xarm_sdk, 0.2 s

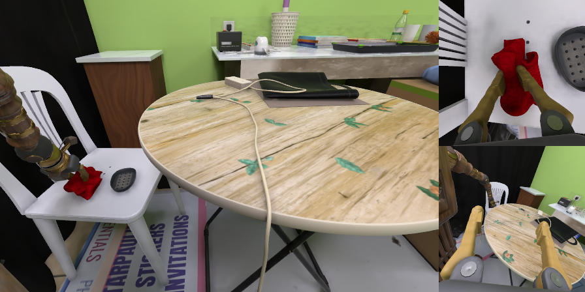R 439 -126 980, -6 100 -7, 100 6 0, 100. L 242 777 477, 32 38 -87, 78 -63 1, 17. Head 40 30. Camera 155 58 913, 65 56 -51, 64 -76 -1
right.set_servo_cartesian([439.2, -125.6, 979.6, 176.4, -86.2, 97.0])
right.set_gripper_position(850)
left.set_servo_cartesian([242.1, 776.5, 477.2, 179.4, -30.0, 51.5])
left.set_gripper_position(141)
head.move(40.1, 30.0)

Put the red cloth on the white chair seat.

right.set_servo_cartesian([439.4, -125.1, 979.6, 175.9, -86.1, 97.5])
left.set_servo_cartesian([241.9, 776.5, 476.0, 179.5, -29.9, 51.9])
left.set_gripper_position(482)
head.move(40.2, 30.0)
